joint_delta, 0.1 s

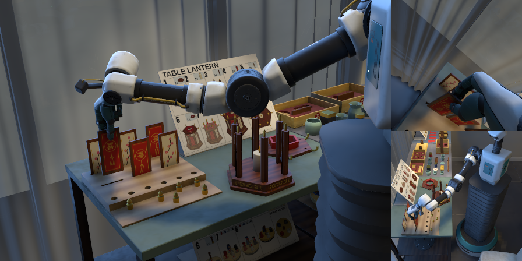R joints 56 -3 43 -30 -75 52, 687 -273 177, 0 0 -100, 67 -74 0, 2, tips 15 37 124, 24 54 125, 7 53 126, -10 40 61, -21 40 55. Torso joints 442. Base. Camera 266 822 611, 15 -92 -36, -99 -14 -5

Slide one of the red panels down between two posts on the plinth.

R453494678536414377498t500505499i499499499m499497498r500500501l500500500 B500500500
